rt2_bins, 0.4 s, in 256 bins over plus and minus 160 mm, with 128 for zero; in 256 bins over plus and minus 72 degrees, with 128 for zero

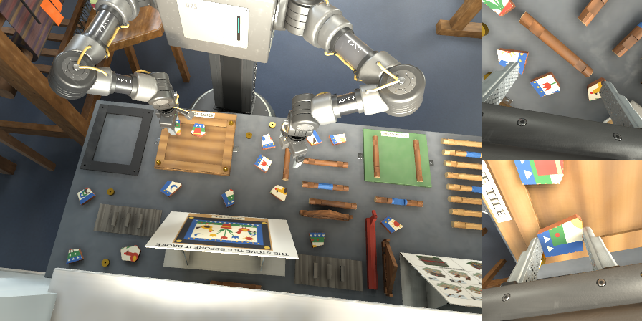R 340 -130 56, -1 0 -100, 99 11 -1, 55. L 376 315 123, -1 -1 -100, 85 53 -1, 110. Base. Camera 840 232 1179, -34 -7 -94, -21 98 1

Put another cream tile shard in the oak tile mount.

0 129 128 126 128 128 128 147 128 128 128 128 128 128 0 128 128 128
